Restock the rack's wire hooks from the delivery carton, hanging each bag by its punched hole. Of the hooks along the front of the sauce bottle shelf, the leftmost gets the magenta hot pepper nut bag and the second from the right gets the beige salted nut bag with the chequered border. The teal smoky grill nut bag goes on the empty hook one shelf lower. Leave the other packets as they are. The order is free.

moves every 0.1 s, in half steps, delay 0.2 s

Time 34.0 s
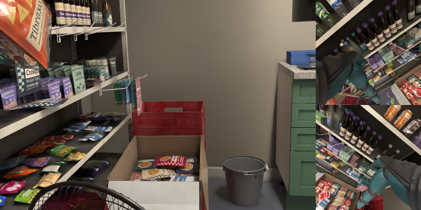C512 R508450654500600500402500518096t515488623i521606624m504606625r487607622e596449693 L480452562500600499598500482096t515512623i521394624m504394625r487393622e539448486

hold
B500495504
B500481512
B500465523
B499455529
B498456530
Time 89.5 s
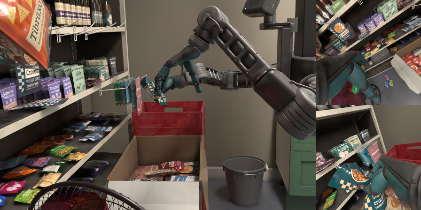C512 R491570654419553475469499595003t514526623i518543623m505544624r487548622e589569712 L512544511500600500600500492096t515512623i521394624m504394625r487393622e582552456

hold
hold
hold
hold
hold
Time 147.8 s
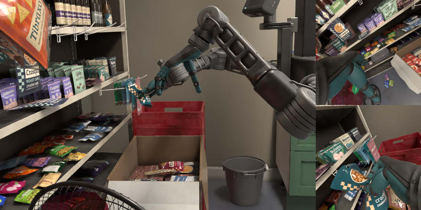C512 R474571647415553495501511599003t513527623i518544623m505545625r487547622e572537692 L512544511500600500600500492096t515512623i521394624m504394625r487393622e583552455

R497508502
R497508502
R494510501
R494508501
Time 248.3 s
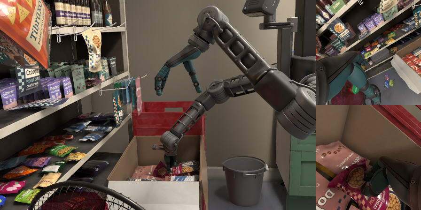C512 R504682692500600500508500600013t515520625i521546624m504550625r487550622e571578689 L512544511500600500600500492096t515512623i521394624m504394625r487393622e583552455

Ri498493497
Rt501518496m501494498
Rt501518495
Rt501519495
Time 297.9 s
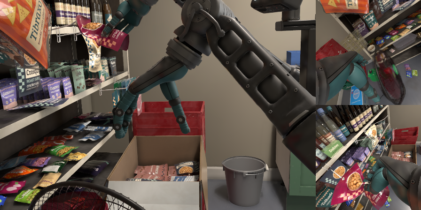C512 R461498498427561470486529595001t511528624i522542623m505547625r487547621e555506544 L494544408500600500600500492096t515512623i521394624m504394625r487393622e565552353

R500500496
R498500497
R496498498
hold
R497500499
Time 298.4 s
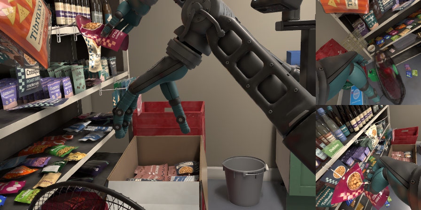C512 R461498497427562470486529595001t511528624i522542623m505547625r487547621e555506543 L494544408500600500600500492096t515512623i521394624m504394625r487393622e565552353

R496500500
R494500501
R494500501
hold
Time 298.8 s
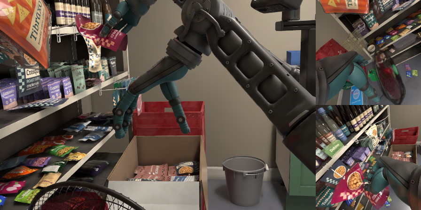C512 R460498497427562470486529595001t511528624i522542623m505547625r487547621e555506543 L494544408500600500600500492096t515512623i521394624m504394625r487393622e565552353

hold
hold
hold
hold
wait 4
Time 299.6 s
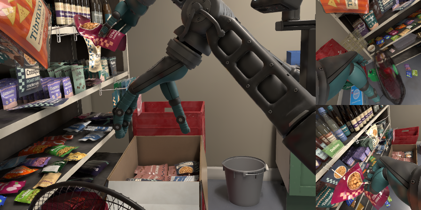C512 R460498497427561470486529595001t511528624i522542623m505547625r487547621e555506542 L494544408500600500600500492096t515512623i521394624m504394625r487393622e565552353

hold
hold
hold
hold
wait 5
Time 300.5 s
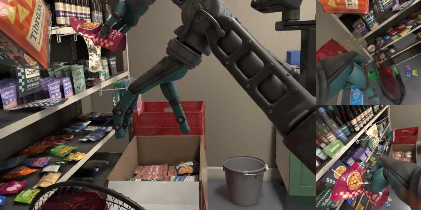C512 R460498497427561470486529595001t511528624i522542623m505547625r487547621e555506542 L494544408500600500600500492096t515512623i521394624m504394625r487393622e565552353

hold
R491508501500500504500
R482516501502500511500
R474522503502500515500
R471520503504498519500
R471520505505500520500
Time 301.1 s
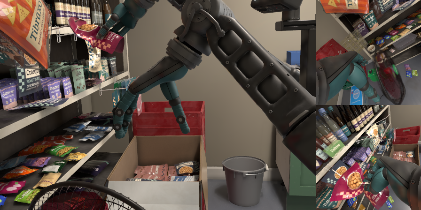C512 R457501497424558471484527595001t511528624i522542623m505547625r487547621e554508545 L494544408500600500600500492096t515512623i521394624m504394625r487393622e565552353

R472518504503500521500
R471516505502500520500
R469514506503500521500
R466514506505500520500
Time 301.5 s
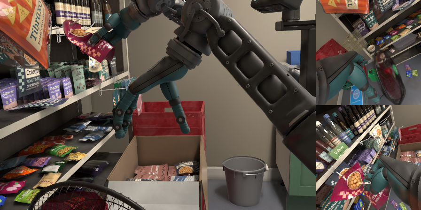C512 R450504499416547472480522596001t511528624i522542623m505547625r487547621e552511550 L494544408500600500600500492096t515512623i521394624m504394625r487393622e565552353

R467512507505500520500
R469512506503500521500
R469512506502500520500
R471510505503500517500
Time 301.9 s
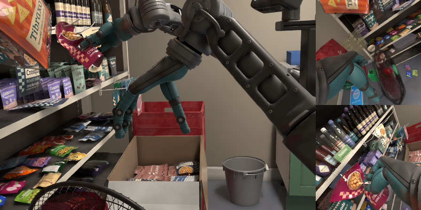C512 R443507500410534473477516596001t511528624i522542623m505547625r487547621e550514552 L494544408500600500600500492096t515512623i521394624m504394625r487393622e565552353

R477506504502500515500
R487504501
hold
hold
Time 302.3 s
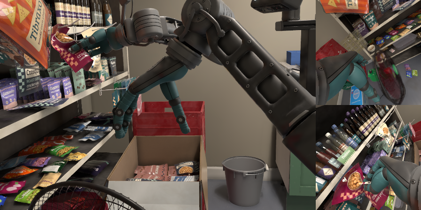C512 R438508501407524474476511596001t511528624i522542623m505547625r487547621e549516552 L494544408500600500600500492096t515512623i521394624m504394625r487393622e565552353

hold
hold
hold
R500500500501500502500
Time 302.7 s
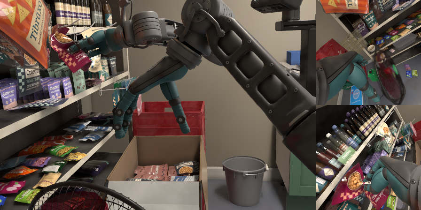C512 R437509501406524474476511596001t511528624i522542623m505547625r487547621e549516552 L494544408500600500600500492096t515512623i521394624m504394625r487393622e565552353

hold
R500500500500500500500
hold
hold
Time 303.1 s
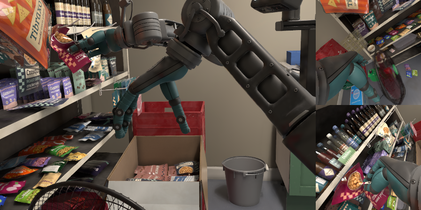C512 R437509501406523474476511596001t511528624i522542623m505547625r487547621e549516552 L494544408500600500600500492096t515512623i521394624m504394625r487393622e565552353

hold
hold
hold
hold
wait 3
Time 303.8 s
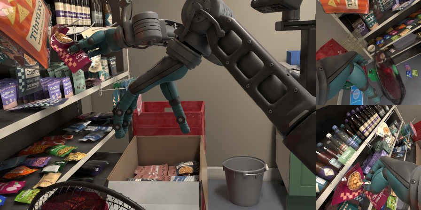C512 R437509501406523474476511596001t511528624i522542623m505547625r487547621e549516552 L494544408500600500600500492096t515512623i521394624m504394625r487393622e565552353

hold
hold
hold
hold
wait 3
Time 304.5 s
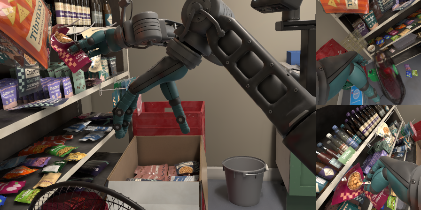C512 R437509501406523474476511596001t511528624i522542623m505547625r487547621e549516552 L494544408500600500600500492096t515512623i521394624m504394625r487393622e565552353

hold
hold
hold
hold
hold
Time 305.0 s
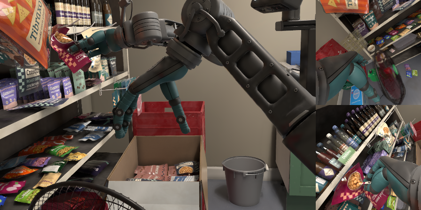C512 R437509501406523474476511596001t511528624i522542623m505547625r487547621e549516552 L494544408500600500600500492096t515512623i521394624m504394625r487393622e565552353

hold
hold
R496502500
R492508502i498495498r501500500
R489510502t505510497i499505501m499505500r499509502
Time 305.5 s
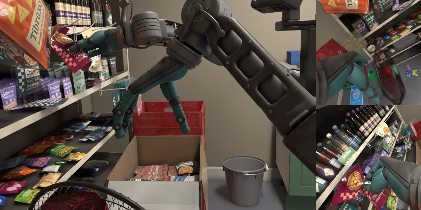C512 R437509501406523474476511596001t511528624i522542623m505547625r487547621e548516552 L494544408500600500600500492096t515512623i521394624m504394625r487393622e565552353

R489510502t504493500i500524505m498523502r499522502
Rt504481501i501540504m499532501r499531501
Rt502476501i499537500m500531499r500530499
R502500499t501480500i499521498r501518498
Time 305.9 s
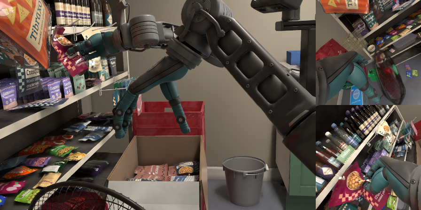C512 R435511501406523474476511596027t514523624i522564628m503567627r486567624e548517551 L494544408500600500600500492096t515512623i521394624m504394625r487393622e565552353

Rt500493500r501508498
Rt500499500
Rt500503500
hold
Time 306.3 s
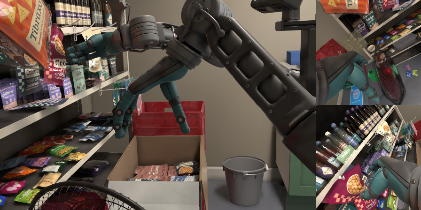C512 R435511501406523474476511596064t515506624i521585626m504585625r487585621e548517551 L494544408500600500600500492096t515512623i521394624m504394625r487393622e565552353

hold
hold
R504500500
R515502498
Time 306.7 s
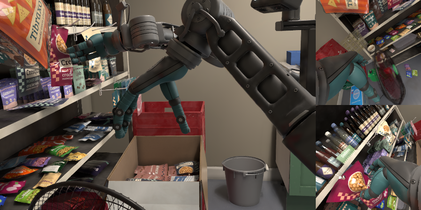C512 R435511501406523474476511596062t515508624i521585626m504585625r487586621e548517551 L494544408500600500600500492096t515512623i521394624m504394625r487393622e565552353

R529502497
R545504495
R558504497499500498500
R572506497500500496500
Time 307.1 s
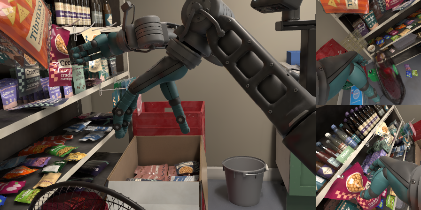C512 R441511500406523474476511596062t515508624i521585626m504585625r487586621e549516555 L494544408500600500600500492096t515512623i521394624m504394625r487393622e565552353

R584506498500500493500
R587508498499500491500
R587506498498500489500
R582506501498500489500
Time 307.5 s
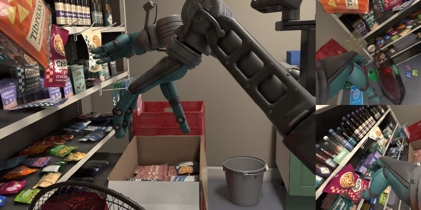C512 R459513500407527473476512596062t515508624i521585626m504585625r487586621e553512564 L494544408500600500600500492096t515512623i521394624m504394625r487393622e565552353

R574504501499500491500
R563506501498500492500
R556504500498500492500
R548504500499500494500
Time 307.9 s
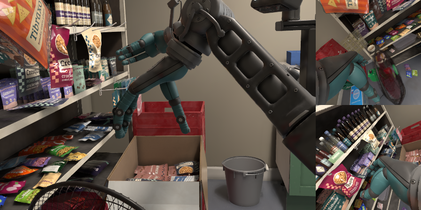C512 R475514500409532473477515596062t515508624i521585626m504585625r487586621e557510569 L494544408500600500600500492096t515512623i521394624m504394625r487393622e565552353

R538502501500500496500
R521502500
R506500499
hold
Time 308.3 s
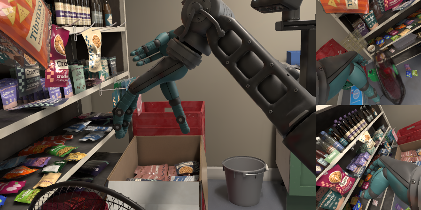C512 R483515500410535473477516596062t515508624i521585626m504585625r487586621e559508572 L494544408500600500600500492096t515512623i521394624m504394625r487393622e565552353

hold
hold
hold
hold
